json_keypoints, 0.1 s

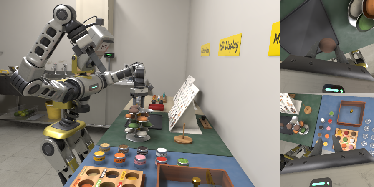R 369 -455 392, 50 29 -82, 50 -86 0, 32. L 363 106 124, 0 0 -100, -53 -85 0, 52. Base. Camera 688 -1154 441, -24 96 -17, 97 25 4
{"right": {"points": [309.5, -489.3, 489.9, 355.9, -432.1, 391.6, 382.1, -477.1, 391.6]}, "left": {"points": [363.6, 105.8, 244.3, 344.4, 75.1, 124.4, 382.5, 136.1, 124.2]}, "base": [0.0, 0.0, 0.000]}

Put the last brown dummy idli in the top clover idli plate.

{"right": {"points": [309.4, -489.4, 490.1, 355.8, -432.1, 391.9, 382.0, -477.1, 391.8]}, "left": {"points": [387.1, 68.4, 272.3, 370.7, 39.4, 152.4, 403.2, 97.0, 152.3]}}
